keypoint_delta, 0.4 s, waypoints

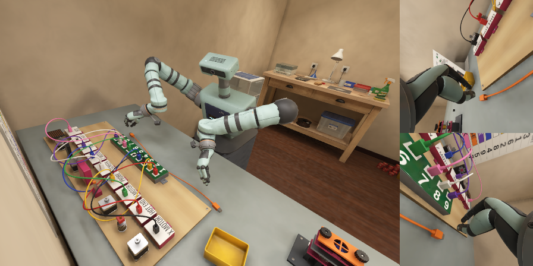R -308 486 821, -40 87 30, -86 -25 -44, 0, tips 13 30 104, 14 48 105, 5 37 59. L 84 487 475, 34 86 -38, 36 25 90, 0, tips 12 -30 104, 13 -49 105, 5 -36 60. Base. Camera 565, 6 51 86, 99 -12 0

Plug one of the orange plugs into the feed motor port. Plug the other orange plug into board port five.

R502503499502499506493496500t500495500i499506500m500500503 L501501499505501505500499495t500506501i499494500m500500501 B500500500
